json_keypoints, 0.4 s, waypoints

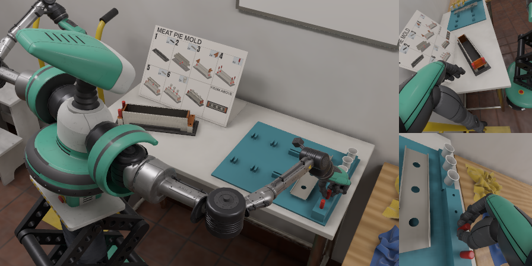R 580 -515 65, 0 0 -100, 97 -25 0, 5, tips 16 35 124, 23 53 125, 6 58 126, -10 40 63, -21 39 57. L 245 461 229, -19 -15 -97, -62 78 0, 96, tips 15 12 123, 21 -106 124, 4 -106 125, -13 -107 122, -28 -104 102. Base. Camera -377 -1020 1105, 50 59 -63, 77 -63 2
{"right": {"points": [580.0, -514.5, 185.3, 568.0, -511.5, 65.3, 592.6, -518.0, 65.3], "thumb": [15.5, 34.7, 124.1], "index": [23.4, 52.8, 124.8], "middle": [6.3, 57.5, 125.6], "ring": [-9.6, 40.1, 63.4], "little": [-20.9, 39.2, 56.8]}, "left": {"points": [267.6, 479.0, 345.3, 208.7, 506.4, 228.9, 280.9, 415.5, 228.9], "thumb": [15.1, 12.0, 123.1], "index": [21.1, -105.7, 124.2], "middle": [4.0, -106.2, 125.3], "ring": [-12.5, -106.9, 121.6], "little": [-28.1, -104.4, 102.2]}, "base": [0.0, 0.0, 0.000]}

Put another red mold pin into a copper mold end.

{"right": {"points": [579.5, -511.1, 232.0, 569.5, -508.1, 112.0, 588.9, -513.0, 111.9], "thumb": [15.3, 39.7, 122.6], "index": [23.5, 50.8, 123.8], "middle": [6.1, 53.9, 124.2], "ring": [-9.6, 40.1, 60.4], "little": [-21.0, 40.2, 54.2]}, "left": {"points": [267.7, 479.1, 345.3, 208.8, 506.5, 228.9, 280.9, 415.7, 228.8]}}
